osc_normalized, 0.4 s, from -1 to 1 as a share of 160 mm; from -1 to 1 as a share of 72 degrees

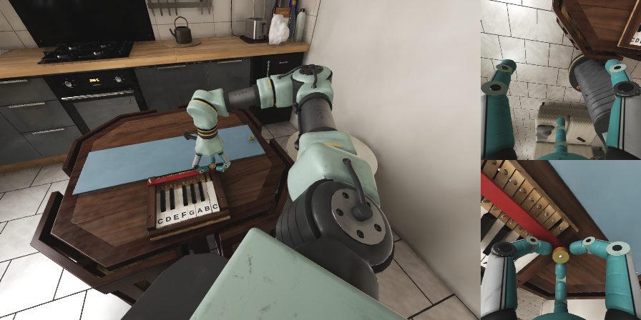R 418 -409 809, 0 0 -100, -37 -93 0, 31, tips 0 -24 132, 21 12 133, -21 12 133. L 524 136 1081, 0 0 -100, 0 -100 0, 142, tips 0 82 147, 71 -41 147, -71 -41 147. Base. Head -56 43. Camera 72 -70 1293, 41 -61 -68, -83 -56 0

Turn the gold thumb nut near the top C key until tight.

[0.002, -0.001, -0.001, 0.004, -0.006, 0.701, 0.63, 0.000, 0.012, 0.006, -0.003, -0.007, -0.001, 0.014, -0.007, -0.001, 0.000, 0.000, 0.000, 0.000, 0.000, 0.000, -1.00, 0.000, 0.000, 0.000, 0.000, 0.000, 0.000, 0.000, 0.000, 0.000, 0.000, 0.000, 0.000, 0.000, 0.000]
